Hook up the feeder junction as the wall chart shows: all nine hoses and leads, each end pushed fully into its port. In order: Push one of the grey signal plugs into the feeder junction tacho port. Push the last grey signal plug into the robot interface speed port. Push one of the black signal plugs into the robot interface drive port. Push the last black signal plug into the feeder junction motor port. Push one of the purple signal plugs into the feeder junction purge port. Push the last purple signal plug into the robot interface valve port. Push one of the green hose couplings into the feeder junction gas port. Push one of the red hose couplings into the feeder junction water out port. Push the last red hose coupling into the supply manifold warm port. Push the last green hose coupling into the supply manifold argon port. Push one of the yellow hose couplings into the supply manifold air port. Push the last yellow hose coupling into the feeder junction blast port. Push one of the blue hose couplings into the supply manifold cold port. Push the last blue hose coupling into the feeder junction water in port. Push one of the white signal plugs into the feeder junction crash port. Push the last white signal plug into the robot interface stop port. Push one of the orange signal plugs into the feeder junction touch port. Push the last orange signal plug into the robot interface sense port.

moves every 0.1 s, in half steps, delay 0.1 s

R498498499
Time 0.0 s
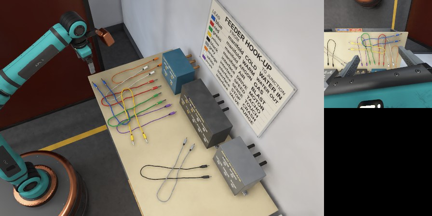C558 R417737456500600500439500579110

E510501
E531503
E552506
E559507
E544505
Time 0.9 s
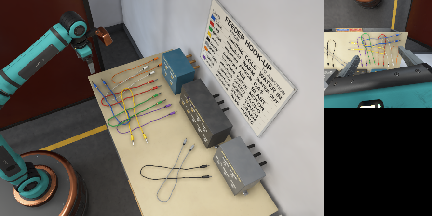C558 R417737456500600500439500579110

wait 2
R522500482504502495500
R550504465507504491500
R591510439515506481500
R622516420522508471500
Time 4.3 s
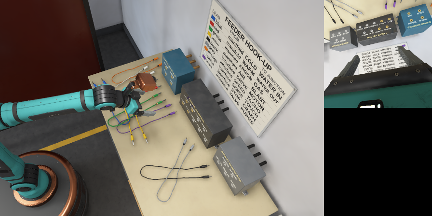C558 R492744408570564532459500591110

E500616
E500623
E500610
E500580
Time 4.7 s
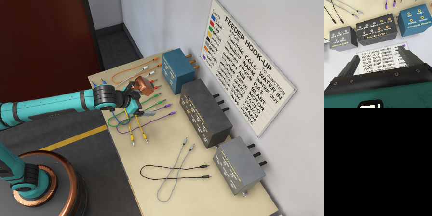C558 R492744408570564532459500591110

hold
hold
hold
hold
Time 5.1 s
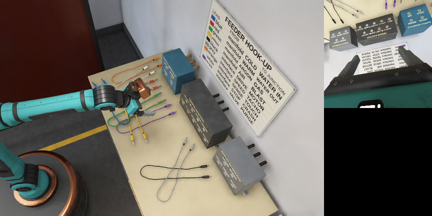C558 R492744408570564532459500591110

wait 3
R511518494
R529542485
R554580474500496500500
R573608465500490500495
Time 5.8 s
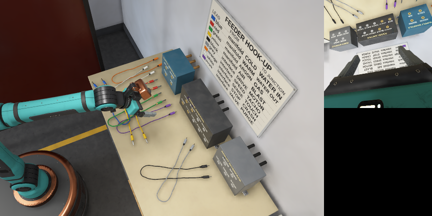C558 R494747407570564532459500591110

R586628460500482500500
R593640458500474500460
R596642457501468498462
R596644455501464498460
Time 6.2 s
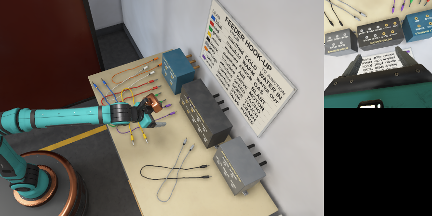C558 R506765401567565537452500587084

R595644455501460498464
R594644458500458500482
R596644457500458500500
R595644457500460500500
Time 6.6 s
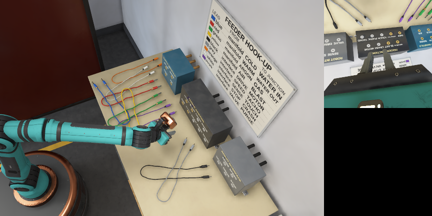C558 R521788395558565550435500576028

R593640459501464499500
R588634459501468499500
R573612465502476499500
R555586473500484500500
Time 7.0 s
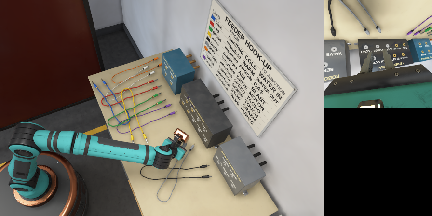C558 R536810388546564561421500561028

R533550484
R516522492499496498500
R504506495
hold
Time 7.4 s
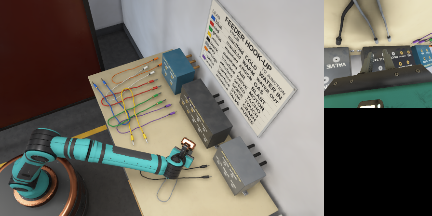C558 R544822385542564564416500555028

R497498499
hold
R499498503
R507506514
R517516530
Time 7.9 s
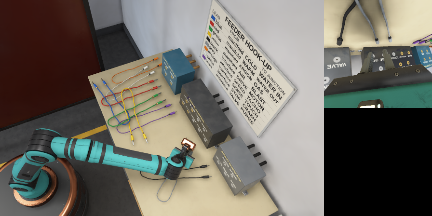C558 R544822384542564564416500555028

R529532548500502500500
R535544556
R530552552
R521554539
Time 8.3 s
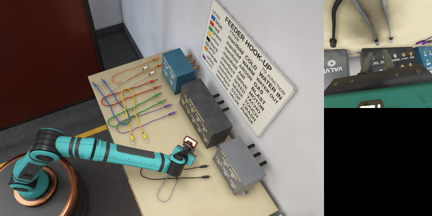C558 R548826390542565564417500555028

R511548519
R504538509
R499522503
hold
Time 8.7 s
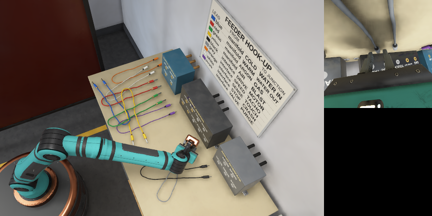C558 R551835395543564563417500556028

hold
hold
R497496499500500500472
hold
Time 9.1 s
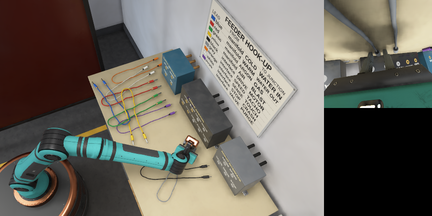C558 R551836395543564564417500556028

hold
hold
hold
hold
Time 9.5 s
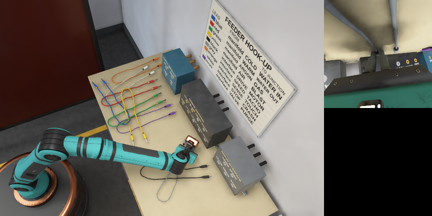C558 R551836395543564564417500556013

R496476498500502500500
R495458496500506500500
R496444493500524500500
R499446491500544500500
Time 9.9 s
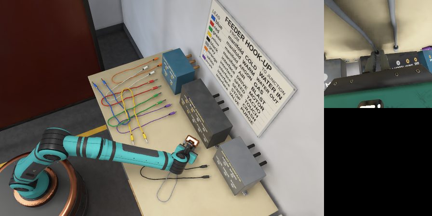C558 R551834395543564563417500556013

R501452494500562500500
R505460496499570498500
R517468506499568499500
R530476517498558499500
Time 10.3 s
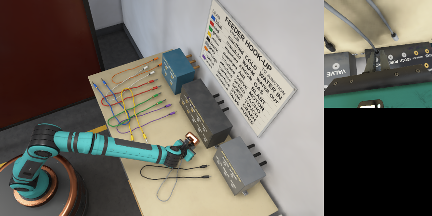C558 R551827394558565550435499576013

R542490524498540499500
R546498528
R535502520
hold
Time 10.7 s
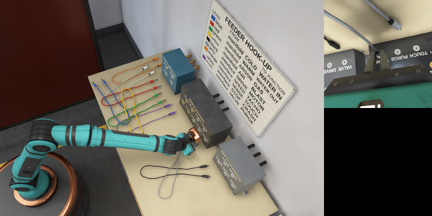C558 R557825396568565533456500590013

hold
hold
R498496499
hold
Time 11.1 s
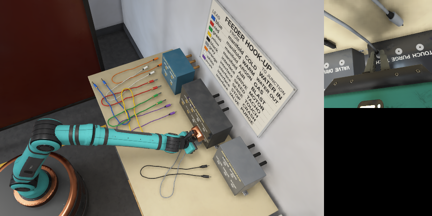C558 R559825398569565532458500591013

hold
hold
hold
R500496500
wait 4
R499494502
R503494504500502500500
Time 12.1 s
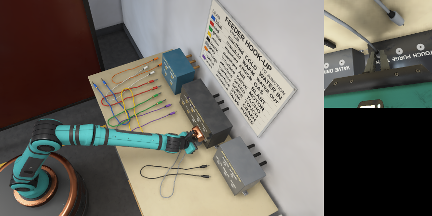C558 R560825398569565532458500591013

R506496505
R508496506
R511496505
R511496505
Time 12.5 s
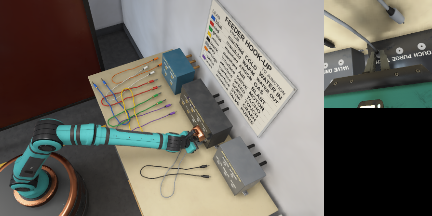C558 R561825399569565532458500591013

R511496505
R511496505500500500500
R513496506
R513496506
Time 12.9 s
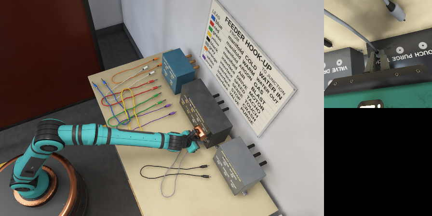C558 R563825399569565532458500591013

R513496506
R515496507
R516496508
hold
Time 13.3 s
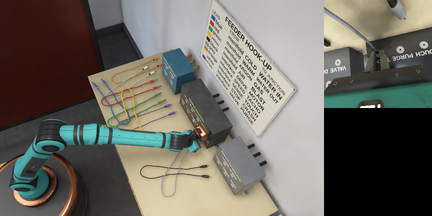C558 R564825400568566532458500591013

R505496503
R502496501
R500496500
R496496498
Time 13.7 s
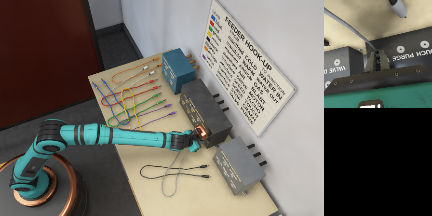C558 R564825400568566532458500591013

R495496497
hold
hold
hold
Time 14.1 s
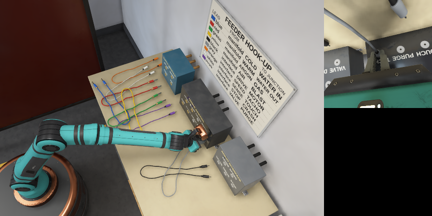C558 R564825400569565532458500591013

R494496499500500500514
hold
hold
hold
R489486495
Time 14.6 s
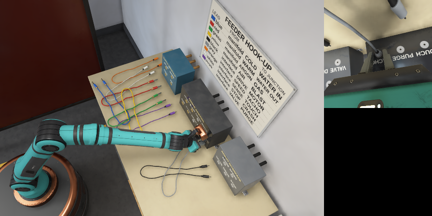C558 R564825400569565532458500591027

R475468488
R450454479500490500500
R424454474500474500500
R411468473500452500500
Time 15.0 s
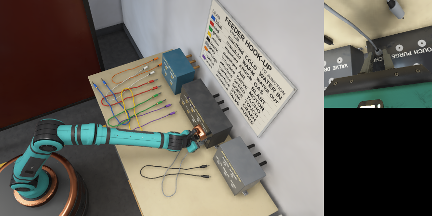C558 R561822398569565533457500590027

R410486478500432500500
R417498483501422498500
R422508488503416500500
R429510487504424498500
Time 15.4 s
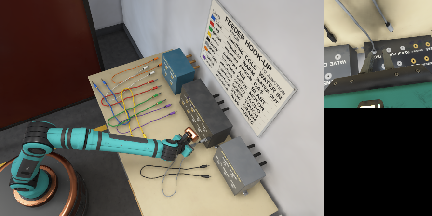C558 R548819395556565550433500574027

R436510488504436499500
R450508489503456500500
R469506495503474501500
hold
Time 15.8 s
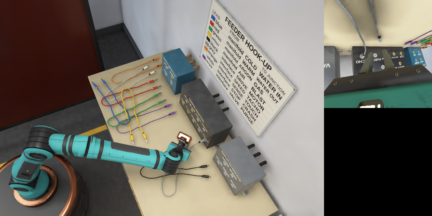C558 R538821393536564568411500546027

R494500501500494500500
hold
hold
hold
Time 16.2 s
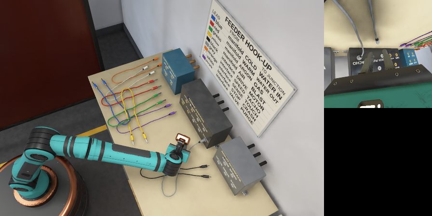C558 R536822392532564570409500541027

R505500520500502500500
R513508538500504500500
R523524560500506500500
R528542566500508500500
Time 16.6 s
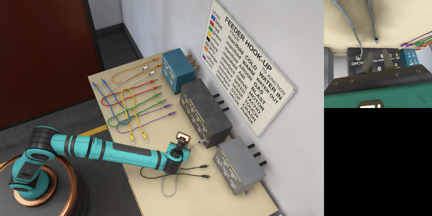C558 R538823395532564570409500542027

R522556556500508500500
R514562538
R504554518
R499542507
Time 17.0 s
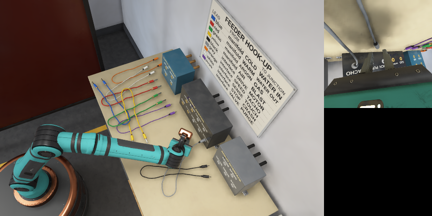C558 R541831404534564568411500545027

R496524502
hold
R497502499
hold
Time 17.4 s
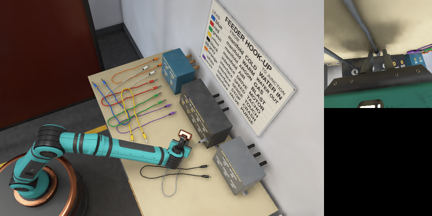C558 R541836404535564568411500546027

R498498501500500500474
hold
hold
hold
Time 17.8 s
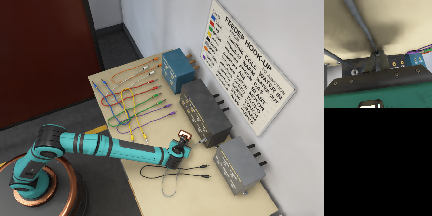C558 R541836404535564568411500546013

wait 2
R496470497
R496442493
R496398484499508498500
R501372470500516500500
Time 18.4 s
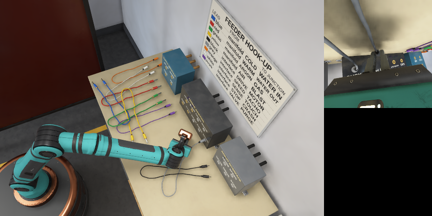C558 R541832403535564568411500546013

R526372437500528500500
R554394399500538500500
R578428365499546498500
R590454346499550498500
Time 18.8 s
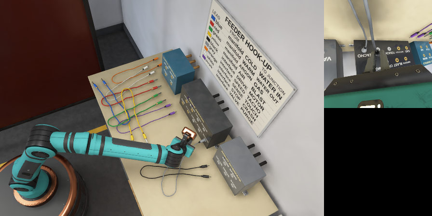C558 R546814393544564563419499558013

R592472337499554498500
R594484334500554497500
R593490330500552497500
R593490334500548497500
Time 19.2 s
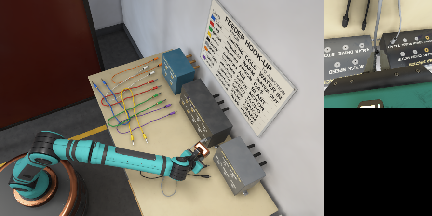C558 R561810369559564548437499578013

R595488346498540499500
R600488369498532499500
R593494415
R580502463
